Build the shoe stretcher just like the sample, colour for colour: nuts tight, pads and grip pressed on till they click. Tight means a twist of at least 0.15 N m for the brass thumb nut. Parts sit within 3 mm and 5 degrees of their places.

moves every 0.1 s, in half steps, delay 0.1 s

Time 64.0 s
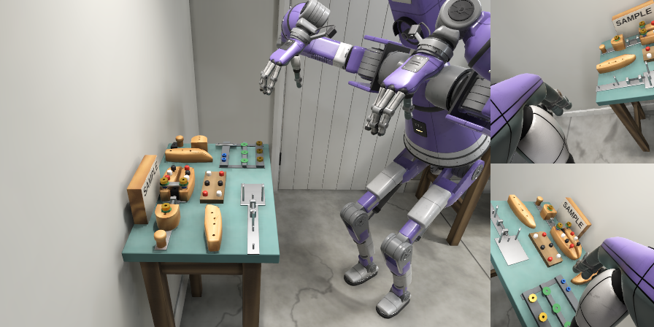C531 R527582498500600500414500449096t515488623i521606624m504606625r487607622e540564580 L576572415500600500586500552096t515512623i521394624m504394625r487393622e653555388

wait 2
Ri501500500r500489501
Ri502500500m501500500r500458494
Rm502500500r502437467
Rm502500500r503449447
Ri501500500r502477457
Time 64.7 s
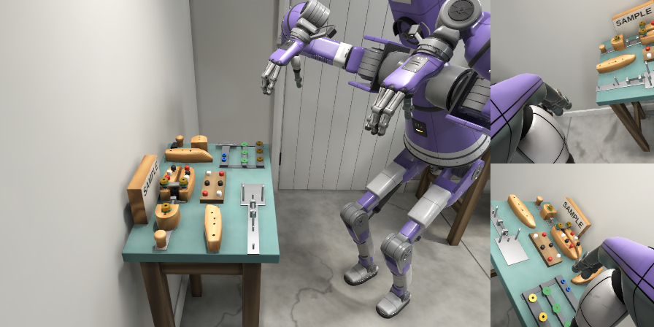C531 R527582498500600500414500449096t515488623i523605624m505606625r488551603e540564580 L576572415500600500586500552096t515512623i521394624m504394625r487393622e653555388

Rr501496479
Rr500499493
Rr500500495
R500494500 L500494500e493504499
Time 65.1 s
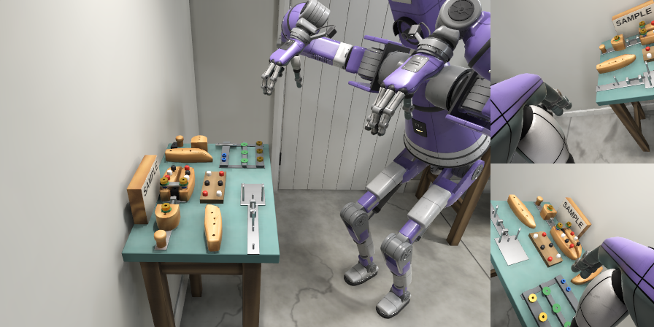C531 R527582498500600500414500449096t515488623i524605624m506606625r490539569e540564580 L576572415500600500586500552096t515512623i521394624m504394625r487393622e653555388

R500482500e494502490 L501482502e481508497
R503466501e491498484 L501466502e475502497
R500454500e492488482 L500452500e472492501
R500450500e495480483 L502452499498500501500e475486502
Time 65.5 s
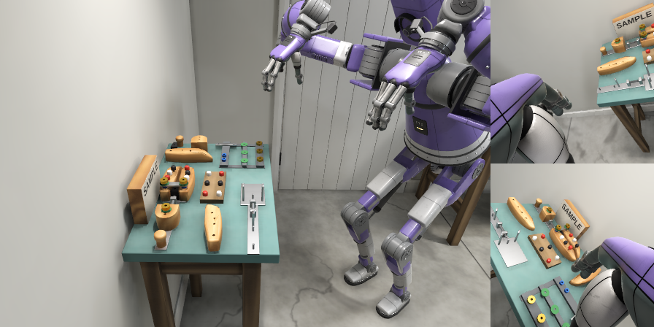C531 R527576499500600500414500449096t515488623i524605624m506606625r490540566e539562577 L576566416500600500586500552096t515512623i521394624m504394625r487393622e648555388

R502454499e496476486 L500456500e477482503
R500456500e501470491 L500456500500500500500e483476505
R500462500e500472494 L500460500e486476504
R500458500e501472491 L500458500e484476504
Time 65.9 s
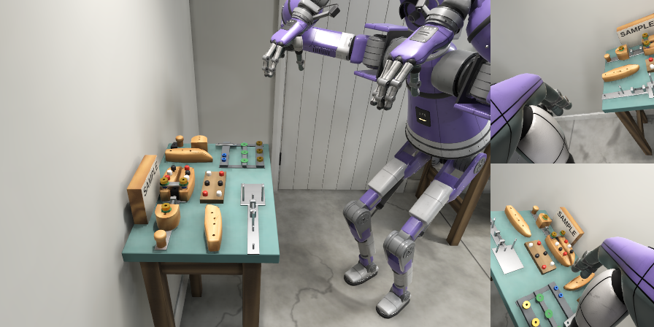C531 R527566499500600500414500449096t515488623i524605624m506606625r490540566e539556575 L576556416500600500586500552096t515512623i521394624m504394625r487393622e644551389

R499456498e501470491 L498456501e481478506
R497464499e502470495 L497464499e483482505
R497480499e502482499 L497480499e487492505
Re500498500
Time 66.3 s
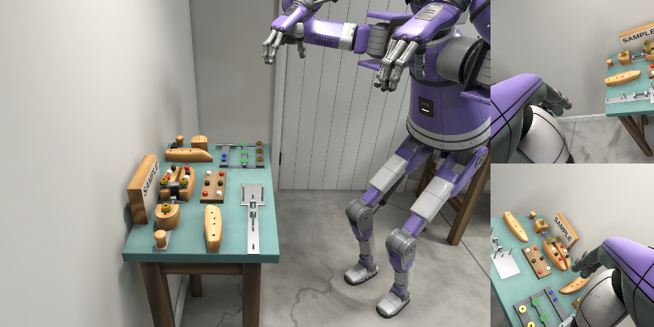C531 R527558498500600500414500449096t515488623i524605624m506606625r490540566e539551574 L576548416499600500586500552096t515512623i521394624m504394625r487393622e641547390

hold
hold
L500496500500500500500
hold
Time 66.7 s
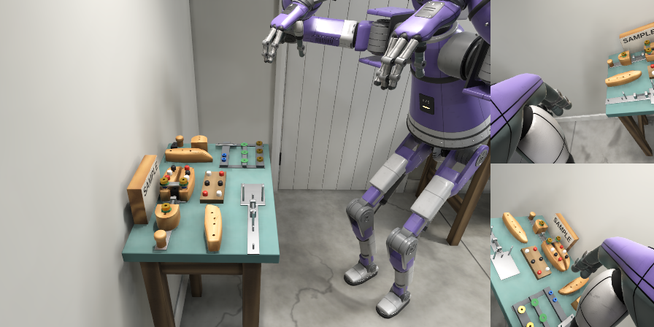C531 R527558498500600500414500449096t515488623i524605624m506606625r490540566e539551574 L576548415500600500586500552096t515512623i521394624m504394625r487393622e640547390

R496504502t500504501i500493501m500496500 L506500498
R490514506t500510501i500487501m500490500e508498518 L519502494e527490493
R480528510t500511501i500486501m500488500e512502534 L538506486500498500500e557484487
R468542518t500513500i500489500m500488500e516512539 L560508477500496500500e586484488
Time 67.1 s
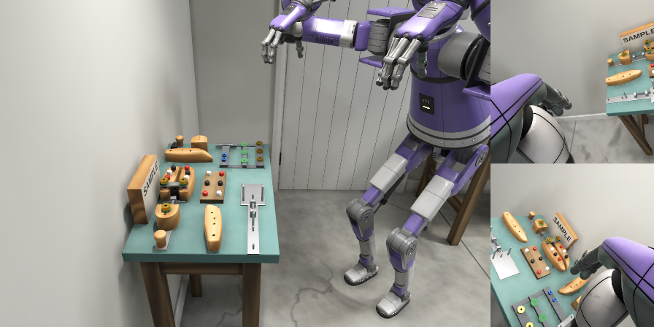C531 R525560499500600500414500449088t515495624i524595626m506599625r490540566e540551577 L578548415500600500586500552096t515512623i521394624m504394625r487393622e646546389

R455560523t500512500i500489500m500488500 L579510471502494499500e604492489
R448568526t500513500i500489500m500488500 L590510467502494499500e609502496
R443576528t500513500i500489500m500488500 L596512464500494500500e618512502
R443576530t500511500i500495500m500488500 L597512463500494500500
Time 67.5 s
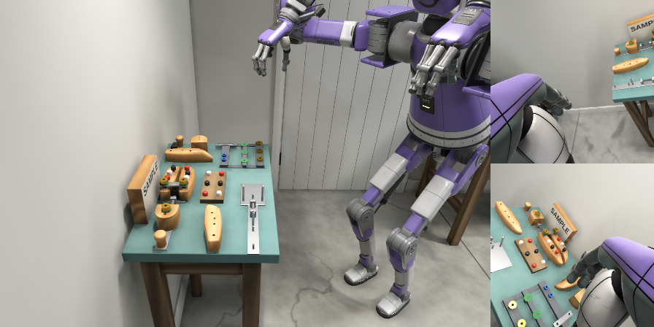C531 R516573504500600500414500448058t515510624i524581626m506584625r490540566e544557586 L595550408500600500583500555096t515512623i521394624m504394625r487393622e670546387

R445574530t500503500i500495500m500495500 L600512464501494497500
R450566525t500502500m500496500 L598512465501494497500
R457558522i500498500 L597514463500492500500
R468542518t501512498i499494499m500493498r500500498 L597514463500492500500
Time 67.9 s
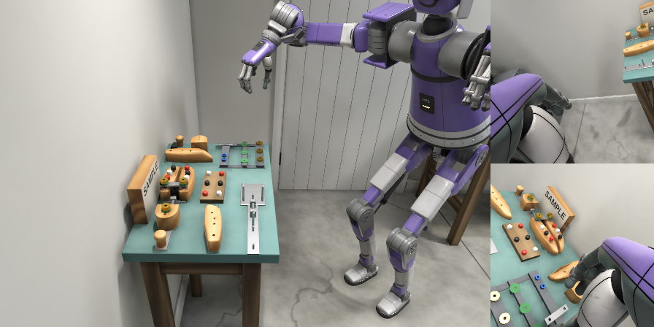C531 R504588510500600500414500448044t515517624i524575626m506576625r490540566e548561592 L616553401500600500581500559096t515512623i521394624m504394625r487393622e697549395

R479526511t500502500i500499500m500499500r500501500 L597512463499494498500e613510572
L597512463499494498500e596518574
R498504501t499496501r500500501 L595512462500494500500e585518579
L588512467502494499500e567516572
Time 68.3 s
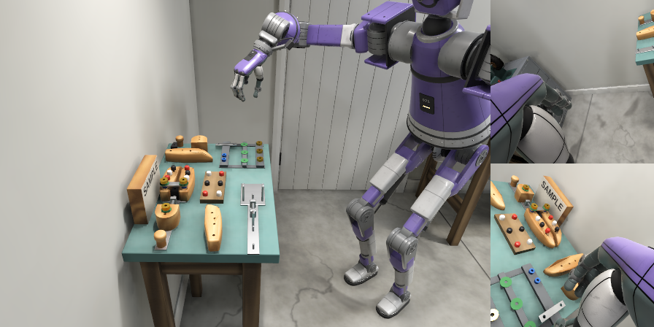C531 R501593512500600500414500448039t515520624i523573626m506574625r490541566e549562593 L637556393500600500578500563096t515512623i521394624m504394625r487393622e719552412

Ri500501500 L577510472502494499500e548518558
L554506479500496500500
L535504485
L515502494499498498500
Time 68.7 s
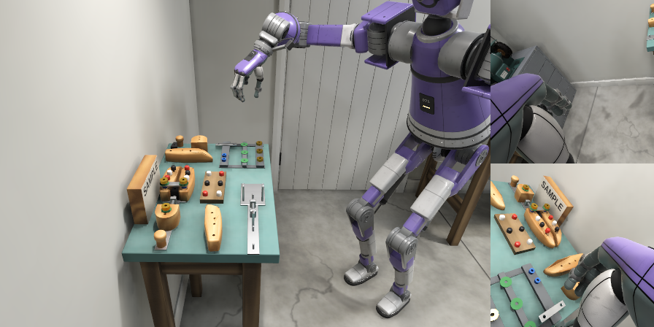C531 R501593512500600500414500449040t515519625i524574626m506574625r490540566e549562593 L652558387500600501576500565096t515512623i521394624m504394625r487393622e727555421

hold
hold
L500500500
B501502498
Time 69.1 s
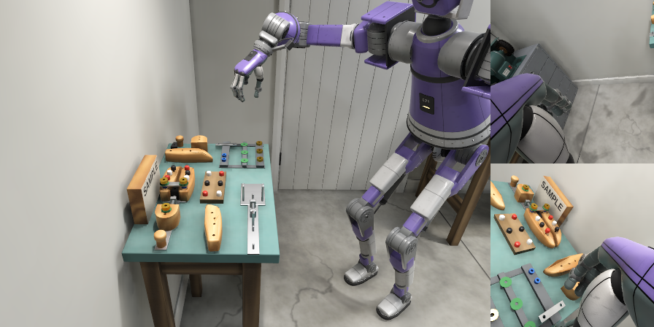C531 R501593512500600500414500449040t515519625i524574626m506574625r490540566e549562593 L653558387501600500575499566096t515512623i521394624m504394625r487393622e727555421

B504505495
B508509491
R498500496 B513513486
B517517482
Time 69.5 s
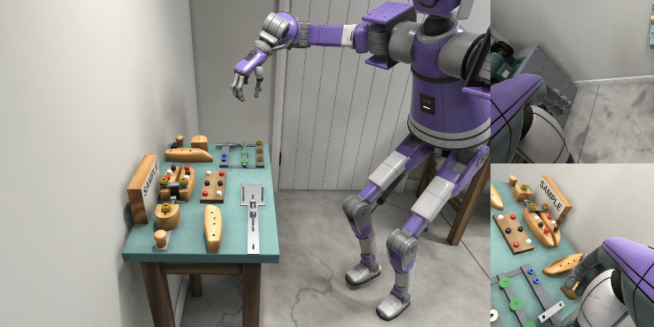C531 R500593512500600500413500450040t515519625i524574626m506574625r490540566e550562591 L650558384501600500577499564096t515512623i521394624m504394625r487393622e724555415

B519521478
B522524475
B526528471
B529530468
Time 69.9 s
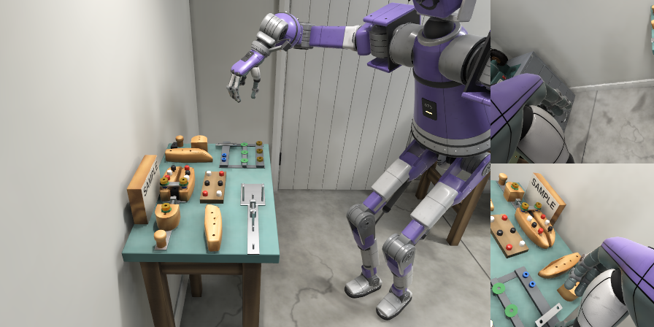C531 R497593509500600500410500456040t515519625i524574626m506574625r490540566e553562585 L638558372501600500581499559096t515512623i521394624m504394625r487393622e713555397

B531533465
B532534464
B534536462
B535536462
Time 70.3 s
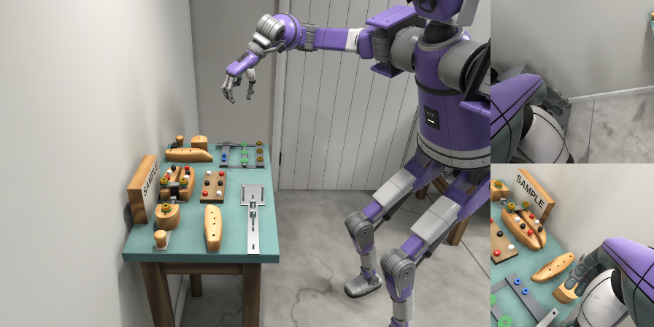C531 R493593507500600500406500466040t515519625i524574626m506574625r490540566e556562576 L618558355501600500586499550096t515512623i521394624m504394625r487393622e695555372

B536537460
B536537460
B535537461
B535537461
